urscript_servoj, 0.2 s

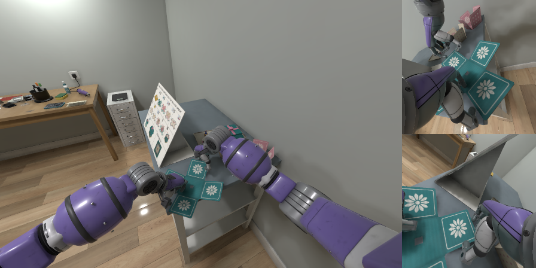R joints 61 28 -33 87 30 -75 19, 589 -186 35, -11 -2 -99, 98 14 -11, 35, tips 16 14 109, 15 83 111, 6 44 74, -10 40 66. L joints 78 22 -74 90 49 -59 11, 491 -40 5, -6 9 -99, -59 80 11, 34, tips 16 -14 110, 15 -81 111, 6 -44 74, -10 -40 66. Torso joints 427. Base. Camera 169 -29 544, 76 -27 -60, -34 -94 0
servoj([1.0733, 0.4930, -0.5719, 1.5177, 0.5319, -1.3060, 0.3375]) # right
rq_move(163) # right
set_thumb([0.016, 0.014, 0.109]) # right
set_index([0.015, 0.083, 0.111]) # right
set_middle([0.006, 0.044, 0.074]) # right
set_ring([-0.010, 0.040, 0.066]) # right
servoj([1.3556, 0.3815, -1.2957, 1.5770, 0.8508, -1.0352, 0.1986]) # left
rq_move(165) # left
set_thumb([0.016, -0.014, 0.110]) # left
set_index([0.015, -0.081, 0.111]) # left
set_middle([0.006, -0.044, 0.074]) # left
set_ring([-0.010, -0.040, 0.066]) # left
set_torso([0.427])
set_base([0.000, 0.000, 0.0000])

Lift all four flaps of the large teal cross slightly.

servoj([1.0747, 0.4993, -0.5683, 1.6057, 0.5359, -1.3888, 0.3789]) # right
rq_move(168) # right
set_index([0.016, 0.078, 0.111]) # right
servoj([1.3553, 0.3731, -1.3028, 1.5596, 0.8535, -1.0417, 0.1942]) # left
rq_move(153) # left
set_index([0.013, -0.091, 0.113]) # left
set_base([0.000, 0.000, 0.0003])
